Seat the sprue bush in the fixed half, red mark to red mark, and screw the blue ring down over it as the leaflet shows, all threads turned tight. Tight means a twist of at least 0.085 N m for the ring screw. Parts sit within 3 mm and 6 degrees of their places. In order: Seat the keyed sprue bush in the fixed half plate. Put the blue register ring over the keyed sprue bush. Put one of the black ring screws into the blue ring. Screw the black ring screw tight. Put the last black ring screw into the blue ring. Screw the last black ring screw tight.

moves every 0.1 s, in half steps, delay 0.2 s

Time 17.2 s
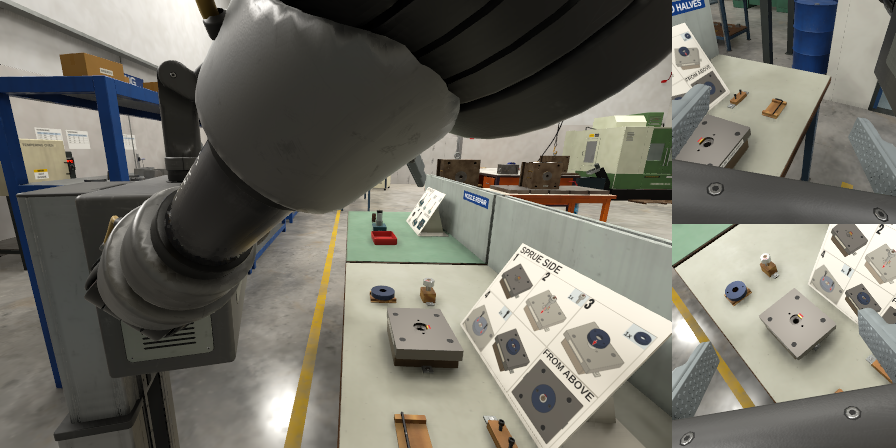C514 R519513379547558567582499443110e506484277 L485539473533516407407521470110e418577543

hold
R500496500 L500496500
R500486500e500486500 L500486500e500486500
R500470500e500470500 L500470500e500470500
R500456500e500456500 L500454500e500456500
R498446499e498452499 L498444499e503448503
R498444499e497452501 L498444499e503448503
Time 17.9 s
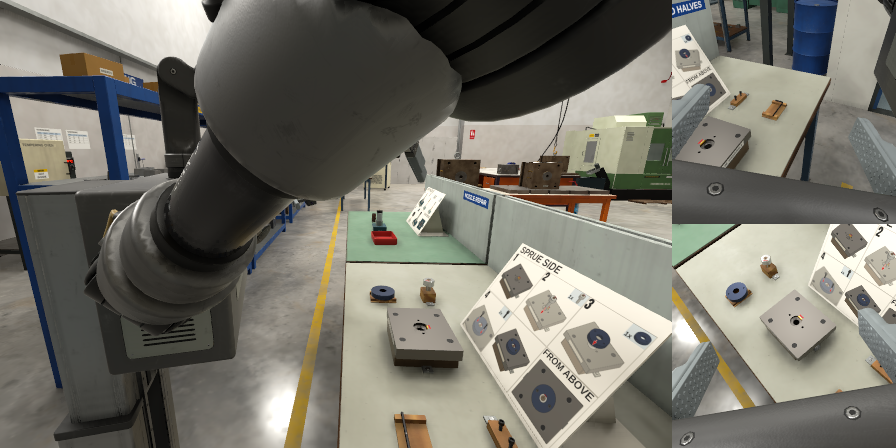C514 R519509379547558567582499443110e506480277 L485535474533516407407521470110e419572543

R500452500e500454500 L500452500e500454500
R500454500e500454500 L500456500e500454500
R500456500e500454500 L500456500e500456500
R501454498e500456500 L500454500e500454500
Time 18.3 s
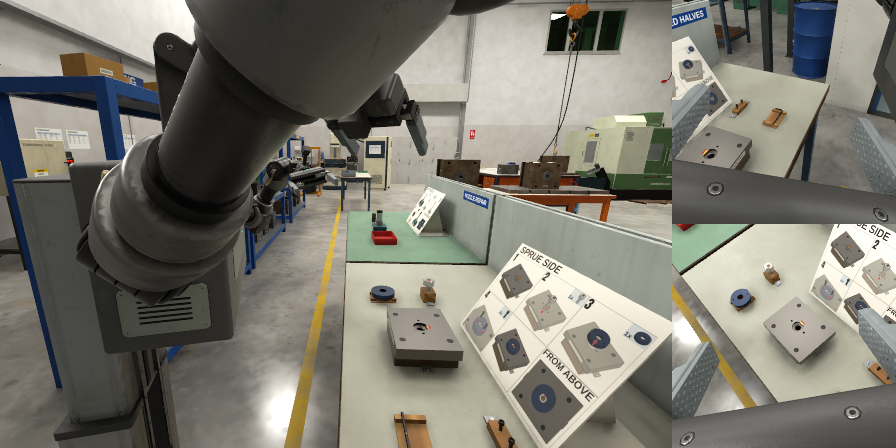C514 R519499379547558567582499443110e506470277 L485524473533516407407521470110e419562543

R501456498e500456500 L500456500e500456500
R500456500e500456500 L500456500e500456500
R500456500e500456500 L501456498e500456500
R500456500e500454500 L500456500e500456500
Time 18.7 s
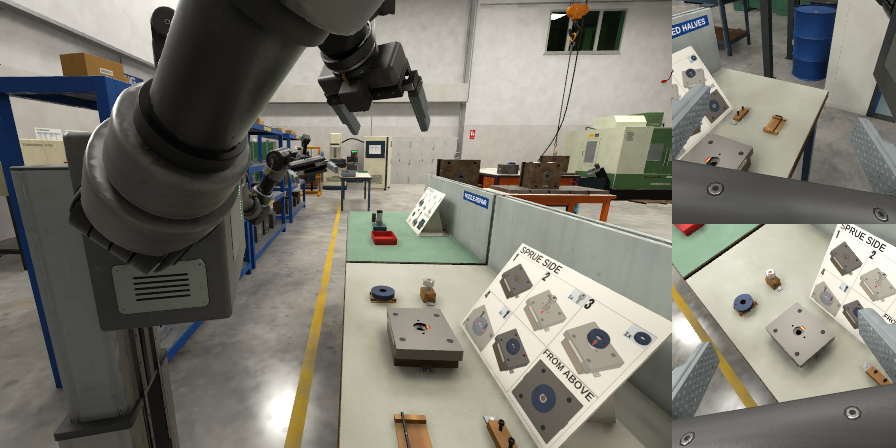C514 R519490379547558566582499443110e506462277 L485516474533516407407521470110e419553544

R500460500e500456500 L500460500e499458497
R500466500e503458499 L500466500e497464497
R500478500e504470499 L500478500e497474497
hold
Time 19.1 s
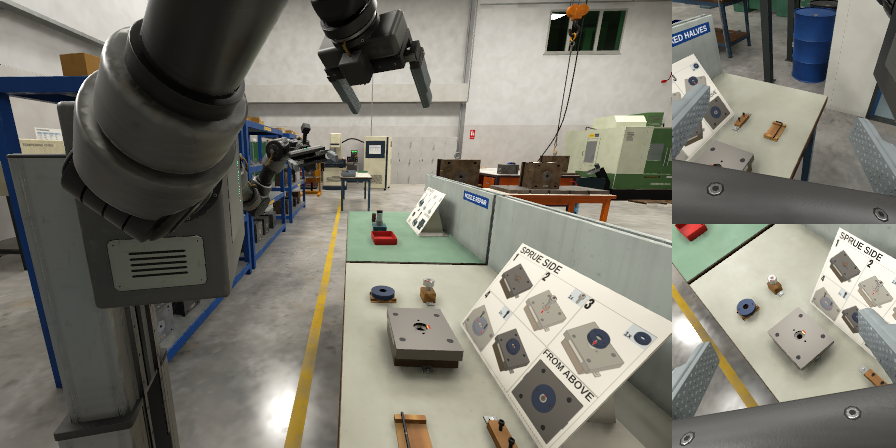C514 R519482379547558567582499443110e506453277 L485507474533516407407521470110e419545543

hold
hold
hold
R498498499
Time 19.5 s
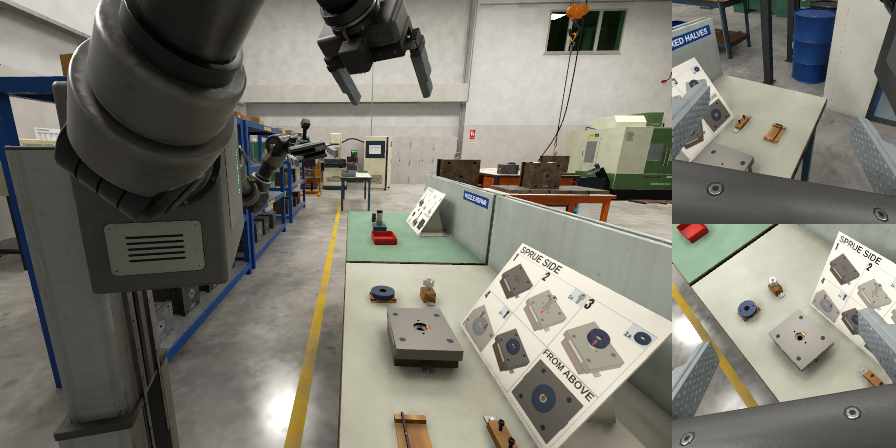C514 R519480379547558567582499443110e507452277 L485506474533516407407521470110e418544543

B501500501
B510500505
B525500512
B539501519
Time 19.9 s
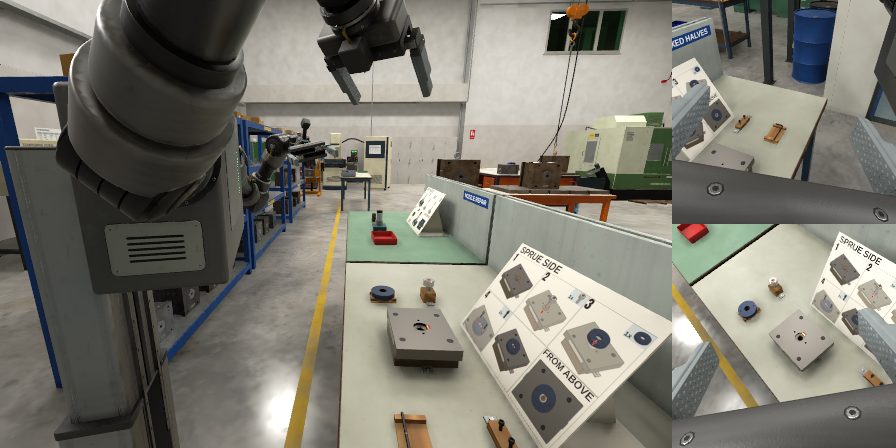C514 R519480379547558567582498443110e508451277 L485505474534516407407521470110e419544543

L518504504 B546501522
L515504506 B542501520
B528500512
hold
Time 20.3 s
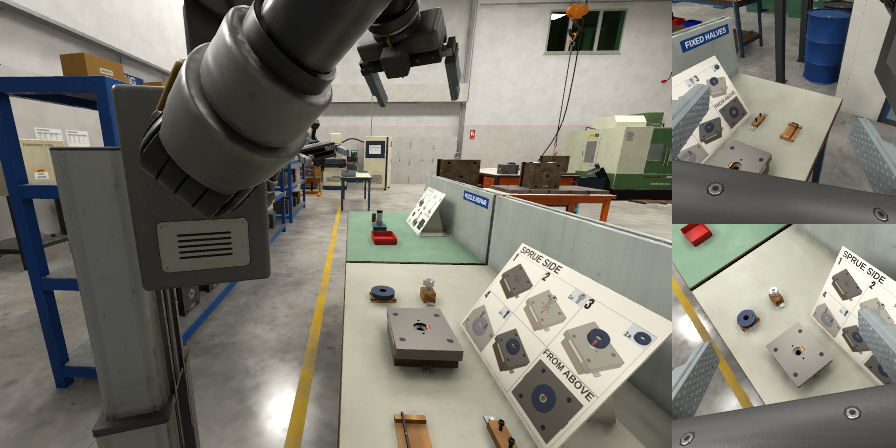C514 R539480390543558569585499448110e530451286 L499506482539516409409520465110e427544547

hold
hold
hold
L510502502
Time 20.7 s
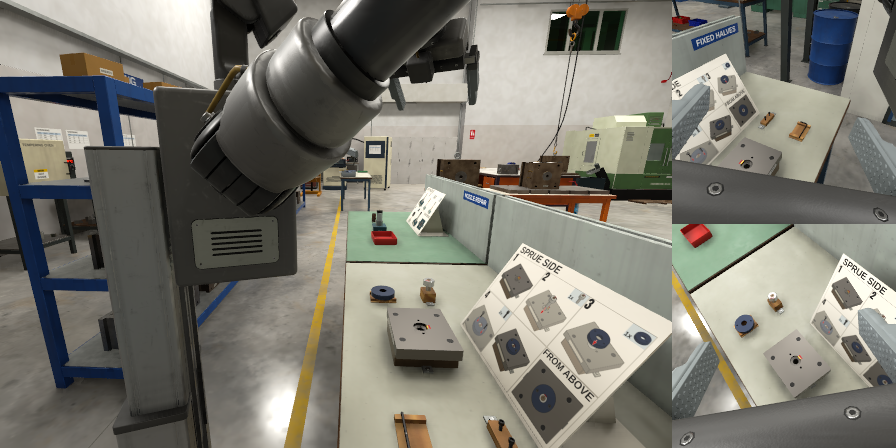C514 R538479391543558570586498449110e534451288 L498505483539516409409521464110e428544548

hold
hold
hold
hold
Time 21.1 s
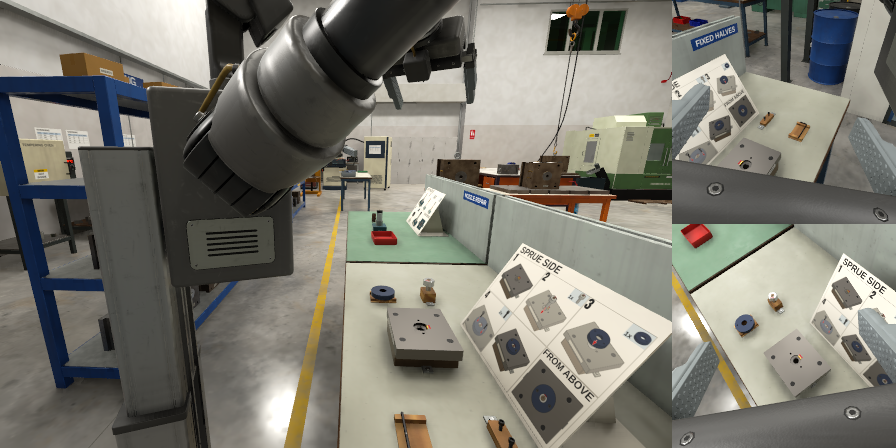C514 R541480392542558569586499449110e534451288 L501506484539516409409520464110e428544548

hold
hold
L514510504501500503460
L520520504503500503460
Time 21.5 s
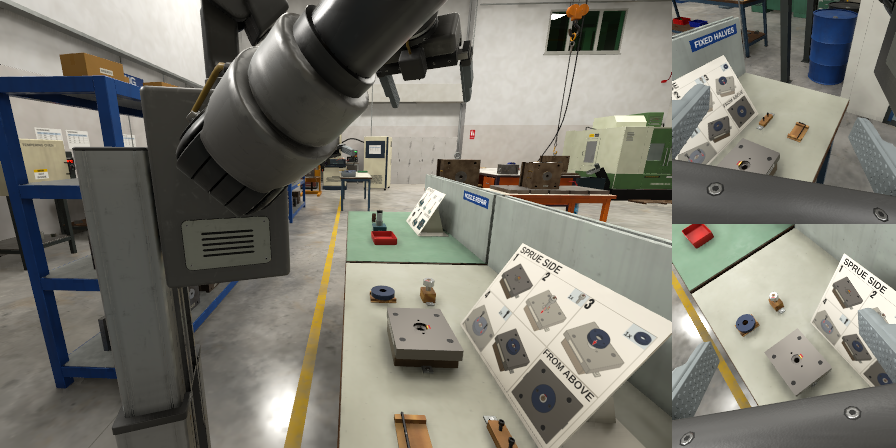C514 R539480391543558570586498449110e534451288 L499505483539516410409521464110e428544548

L529534504508500508460
L540548504512498512460
L559568506518498519500
L572584510523496523500
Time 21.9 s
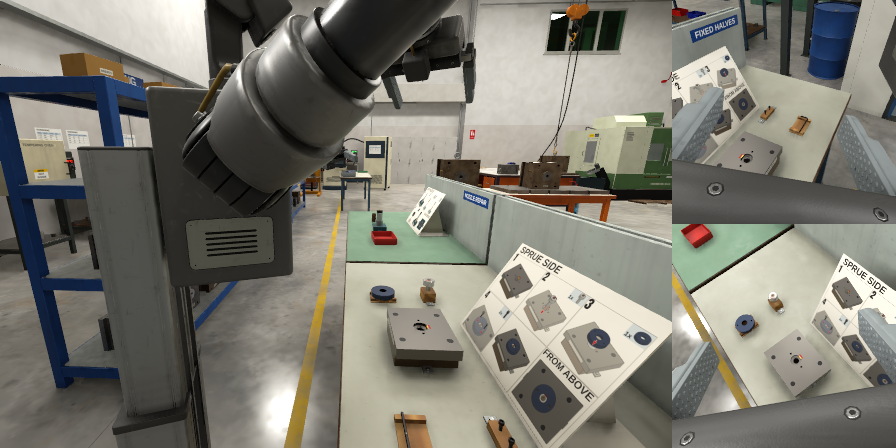C514 R539480391543558570586499449110e534451288 L504512484538522410408518465076e429540549

L582594512527494527500
L584598513531492529500e582456512
L581598514533492530500e593458506
L579598515535490530500e594458500
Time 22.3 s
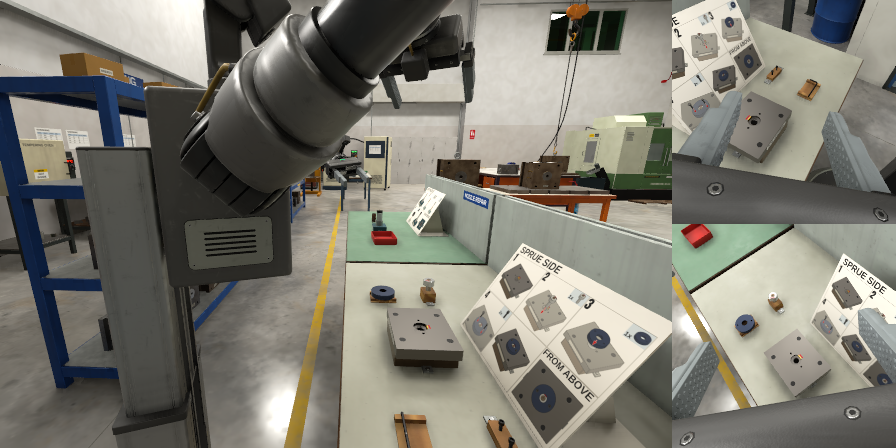C514 R540480391543558570586499449110e534451288 L519529486535542417407508465065e440530553

L579598515536488533500e601456494
L578596517538486532500e604456487
L580596517540484533500e610456478
L580596517541484531500e611452470
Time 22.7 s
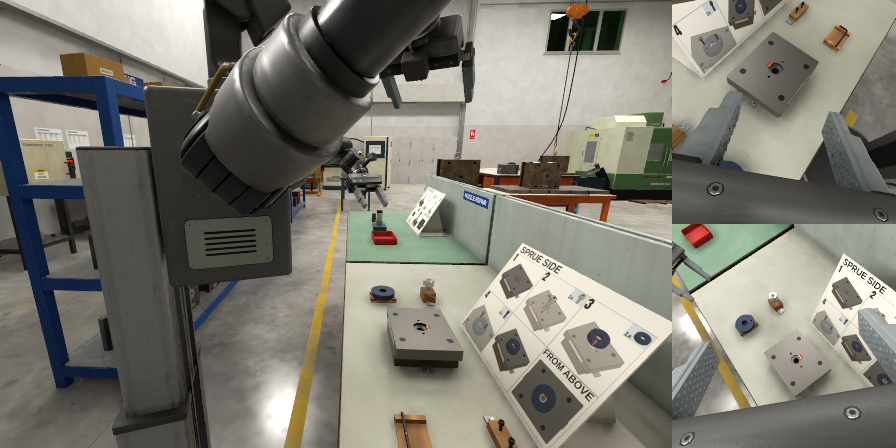C514 R539480391543558570586498449110e534451288 L534548489528567431409497459065e459523552

L580596517541482531500e611450461
L580594517542482529500e614450449
L580592517541480527500e616452439
L580592517540480524500e614454428
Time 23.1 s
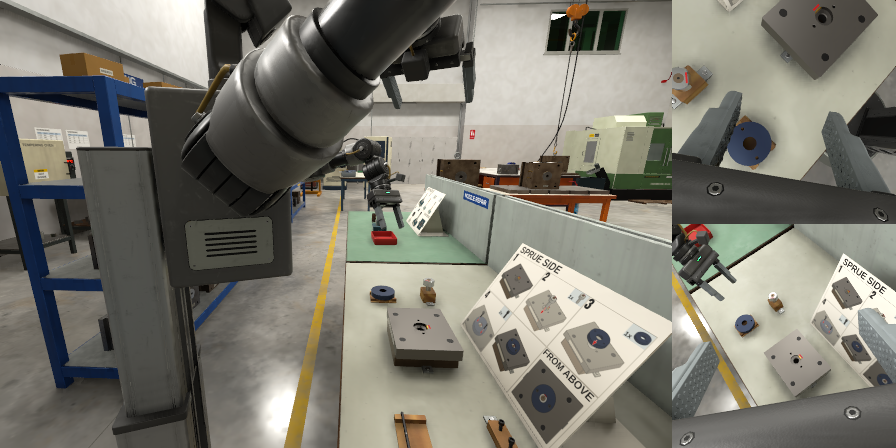C514 R540480391543558570586499449110e534451288 L549567492518587453415490448065e481514545

L580592517539480521500e611454415
L580590517538482519500e614462399
L580590517537484516500e610476382
L578584517532486512500e603504375
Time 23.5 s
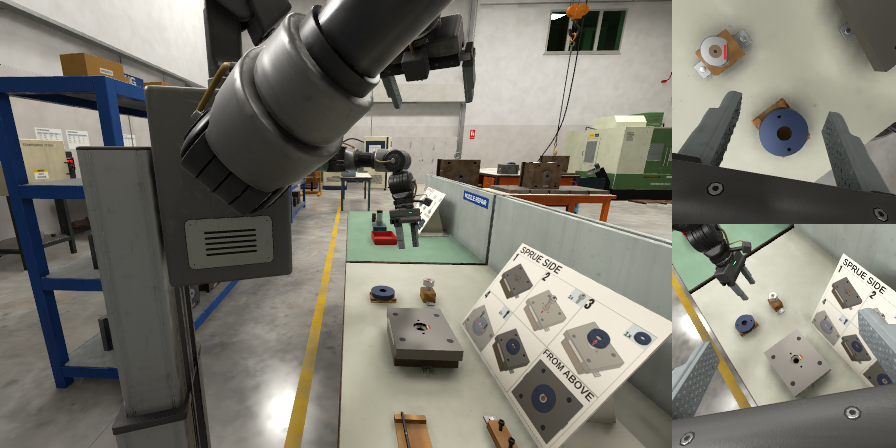C514 R540480391543558570586499449110e534451288 L564585496508597478424491436065e503505529

L568574514526488509500e582528377
L557560510521490507500
L540544504515492505500
L528526501
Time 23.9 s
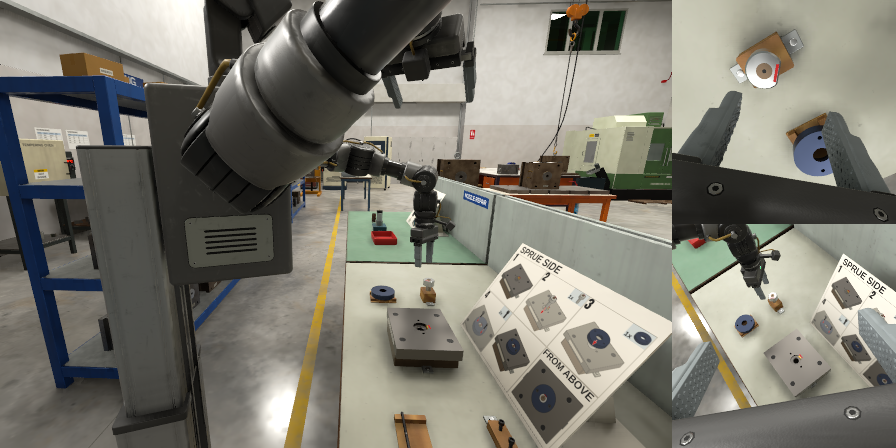C514 R540480391543558570586499449110e534452288 L577599499500600496430497429065e520509505

L513512499504498500500
hold
hold
L500500500
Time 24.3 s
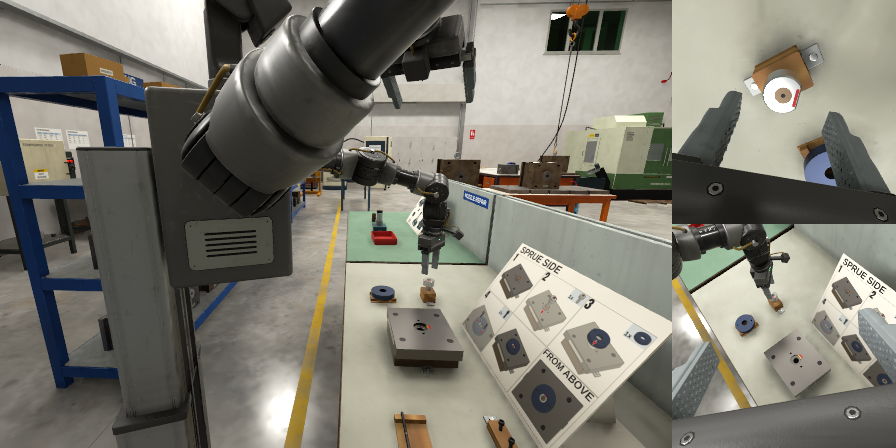C514 R540480391543558570586499449110e534451288 L581603500499600500432500427065e523512496

hold
L500504500500500500488
L502510501
L502522501
L503534503
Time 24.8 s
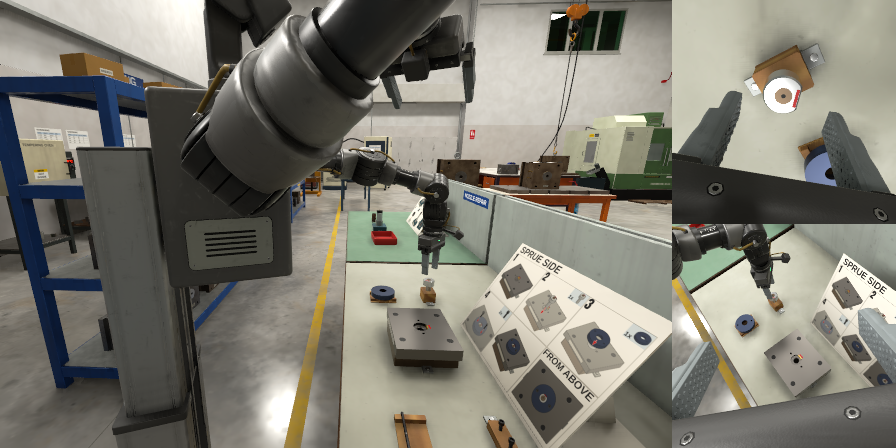C514 R540480391543558570586499449110e534451288 L581603500500600500432500427065e524513496

L501540503501500498496
L502538501
L502526501
L500520500
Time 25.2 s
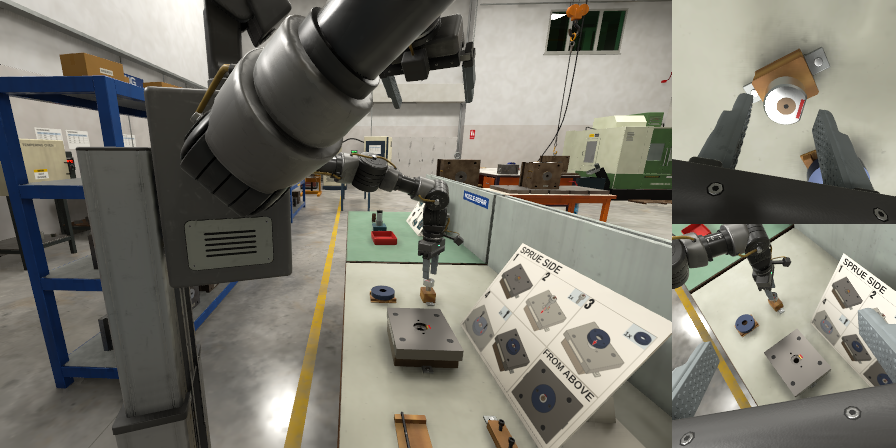C514 R540480391543558570586499449110e534451288 L581610500500600500432500427049e524518492

L499514502
hold
hold
hold
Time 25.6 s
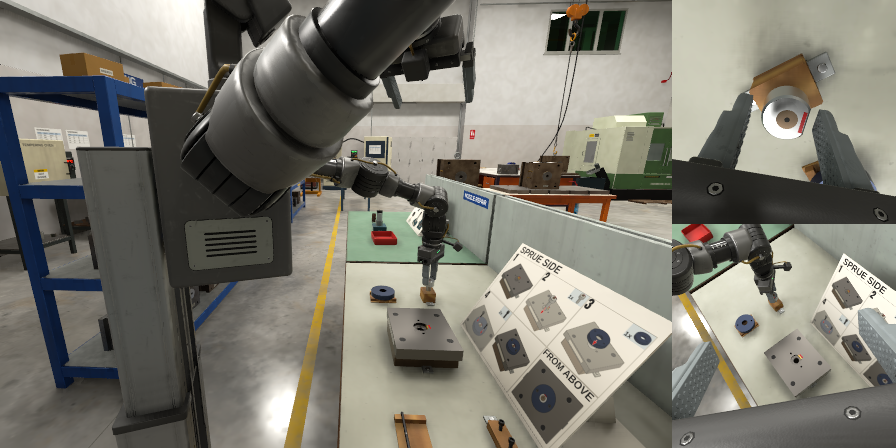C514 R540480391543558570586499449110e534451288 L581613500500600500432500427049e524521490

L500500500500500500472
hold
hold
hold
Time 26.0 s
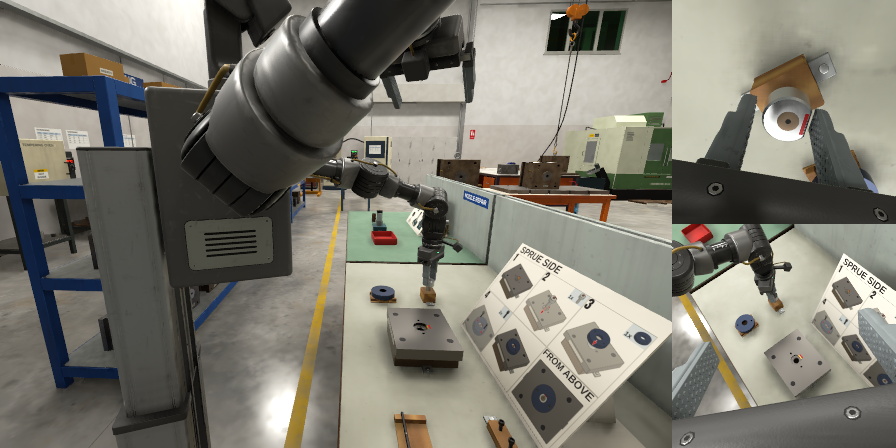C514 R540480391543558570586499449110e534451288 L581614500500600500432500427034e524521490

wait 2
L500490500
L500478500
L502462501
L500450500500498500500
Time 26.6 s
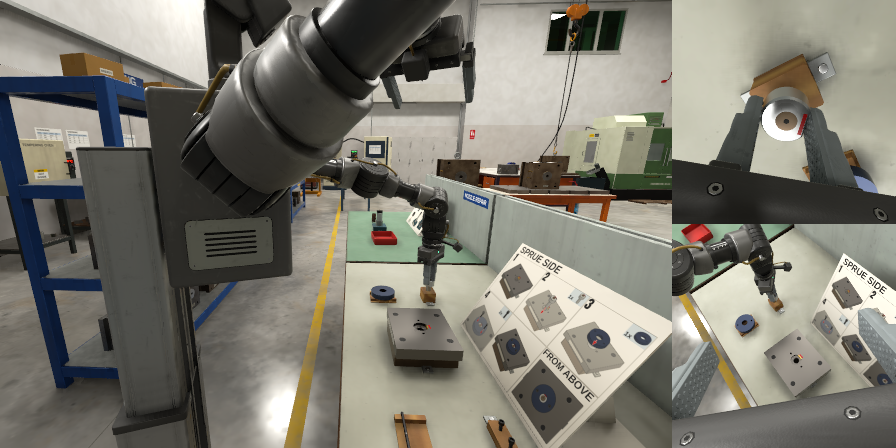C514 R540480391542558570586499449110e534452288 L582612500500600500432500427034e524520491

L500440500500492500500
L499436497500484500500
L495432487500468500500
L489434475500454500500
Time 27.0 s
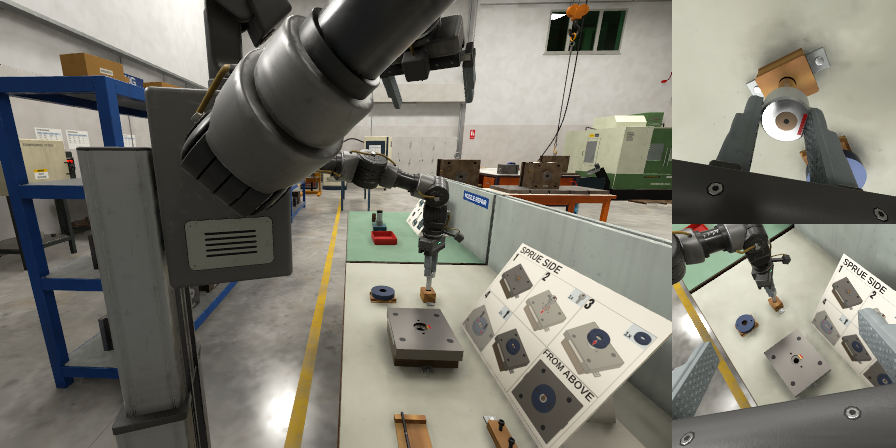C514 R540480391543558570586499449110e534451288 L582602500500600500435500424034e524512496

L483452460498444499500e489458535
L477472448498440499500e490466524
Re502500501 L473490442499440502500e494476513
L472496435499438502500e500480504
